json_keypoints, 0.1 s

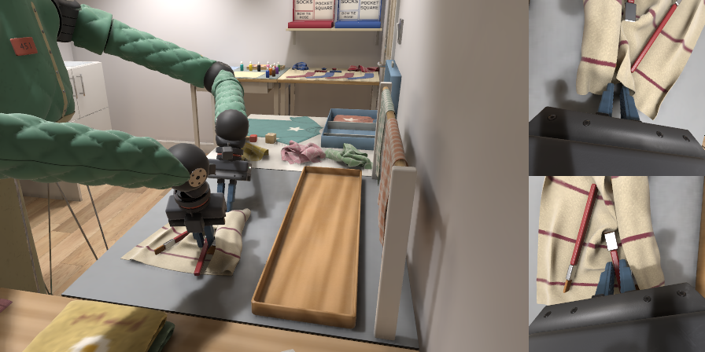R 654 -295 24, 4 34 -94, 100 6 6, 11. L 660 -122 16, -5 -43 -90, -99 10 0, 13. Base. Camera 875 -1063 494, -11 92 -38, 99 12 -1
{"right": {"points": [649.4, -336.3, 137.1, 638.3, -296.0, 23.5, 669.4, -294.2, 25.4]}, "left": {"points": [665.2, -71.3, 124.7, 643.3, -120.6, 16.2, 676.2, -124.0, 16.2]}, "base": [0.0, 0.0, 0.000]}

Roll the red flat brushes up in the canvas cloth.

{"right": {"points": [649.9, -340.1, 137.4, 640.0, -300.0, 23.9, 668.6, -298.2, 25.6]}, "left": {"points": [665.3, -71.3, 124.8, 643.3, -120.5, 16.3, 676.3, -123.9, 16.2]}}
